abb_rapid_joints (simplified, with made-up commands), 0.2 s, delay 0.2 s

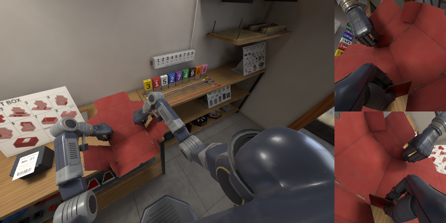R joints 9 40 -18 70 42 -87 -81, 580 -103 891, 27 -9 -96, 3 100 -8, 0, tips 15 36 124, 23 48 125, 5 51 123, -13 50 123, -27 49 109. L joints 1 39 -2 71 31 -93 -74, 566 112 889, 13 11 -99, -20 98 8, 0, tips 15 -40 123, 21 -52 124, 3 -53 125, -12 -54 121, -28 -51 109. Torso joints 612. Base. Head -28 46. Camera 106 -38 1474, 61 -32 -72, -47 -88 0
T_ROB_R: MoveAbsJ [9.3,40.2,-18.2,70.0,41.6,-87.4,-81.4], v10, fine, tool0;
T_ROB_R: g_MoveTo 0.0;
T_ROB_R: Set_thumb [15.0,35.9,123.7];
T_ROB_R: Set_index [22.6,47.8,124.8];
T_ROB_R: Set_middle [4.7,50.6,123.1];
T_ROB_R: Set_ring [-12.8,50.3,122.8];
T_ROB_R: Set_little [-27.5,49.3,109.3];
T_ROB_L: MoveAbsJ [0.5,38.8,-2.2,71.0,31.2,-93.3,-74.0], v10, fine, tool0;
T_ROB_L: g_MoveTo 0.0;
T_ROB_L: Set_thumb [14.9,-39.8,122.9];
T_ROB_L: Set_index [20.6,-51.6,124.1];
T_ROB_L: Set_middle [3.3,-52.7,125.1];
T_ROB_L: Set_ring [-12.0,-54.2,120.8];
T_ROB_L: Set_little [-27.8,-50.6,109.5];
Set_torso [611.9];
Set_base [0.0,0.0,0.0];
Set_head [-27.8,46.0];

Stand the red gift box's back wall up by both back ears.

T_ROB_R: MoveAbsJ [13.3,24.4,-18.7,87.2,38.9,-76.2,-90.5], v400, fine, tool0;
T_ROB_R: Set_thumb [18.9,66.4,109.0];
T_ROB_R: Set_index [18.7,29.9,115.8];
T_ROB_R: Set_middle [4.5,46.0,120.8];
T_ROB_R: Set_ring [-11.0,42.7,118.9];
T_ROB_R: Set_little [-27.3,49.2,109.3];
T_ROB_L: MoveAbsJ [0.2,24.3,-3.6,89.2,28.1,-81.9,-78.4], v400, fine, tool0;
T_ROB_L: Set_thumb [18.9,-66.6,109.9];
T_ROB_L: Set_index [19.5,-35.6,116.2];
T_ROB_L: Set_middle [4.9,-41.3,119.3];
T_ROB_L: Set_ring [-11.6,-51.3,119.5];
T_ROB_L: Set_little [-27.6,-50.6,109.1];
Set_base [-0.1,0.2,0.0];
